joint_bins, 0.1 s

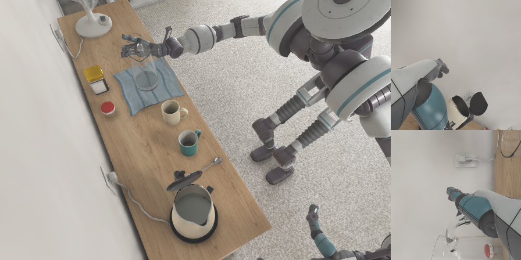R joints 19 51 15 111 -134 -9 -53, 705 -510 177, 60 61 52, 78 -59 -20, 0, tips 84 118 99, 33 96 130, 7 103 137. L joints 19 63 39 117 117 -48 47, 618 424 313, 20 -96 -17, -98 -21 0, 119, tips 21 44 130, 30 -160 131, 6 -160 132. Torso joints 310. Camera 870 424 1011, -23 -45 -86, -89 46 0

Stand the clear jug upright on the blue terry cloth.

128 128 128 128 128 128 128 0 128 128 128 128 128 128 128 128 128 128 128 128 128 128 128 128 255 128 128 128 128 128 128 128 128 128 128
